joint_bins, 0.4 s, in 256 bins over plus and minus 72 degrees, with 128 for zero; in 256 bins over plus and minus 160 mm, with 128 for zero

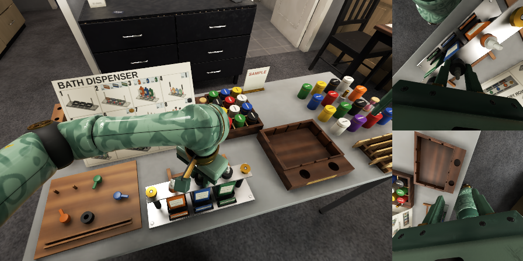R joints 131 78 -114 109 -121 118 -145, 415 -424 310, 1 1 -100, -71 -71 -1, 59. L joints 71 11 -81 109 111 -126 -81, 359 -12 139, -1 0 -100, 63 77 0, 31. Torso joints 313. Base. Head 0 51. Camera 152 0 593, 63 0 -78, 0 -100 0

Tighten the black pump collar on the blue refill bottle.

128 128 128 128 128 128 128 137 123 127 133 129 129 119 88 49 128 128 128 128 128 128
